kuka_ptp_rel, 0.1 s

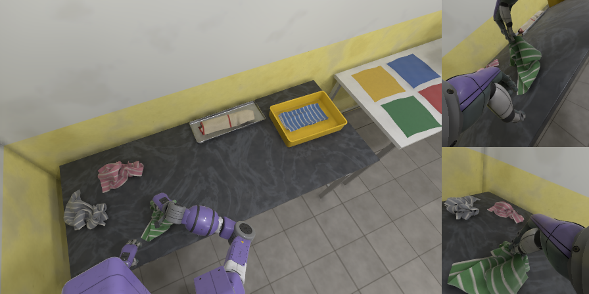R joints 53 35 -48 114 31 -69 52, 494 -51 152, 5 28 -96, 98 16 10, 0, tips 13 42 126, 21 46 124, 4 53 128, -13 47 122. L joints 13 36 -29 137 15 -72 23, 345 104 85, 8 -4 -100, -90 42 -9, 50, tips 15 -14 124, 21 -79 125, 4 -79 125, -12 -80 122. Torso joints 499. Base. Camera 94 -214 1308, 45 -19 -87, -38 -92 0

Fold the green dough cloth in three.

R: PTP_REL {A1 -2.40, A2 2.96, A3 1.48, A4 1.67, A5 0.64, A6 2.31, A7 0.28}
L: GRIP(50.0)
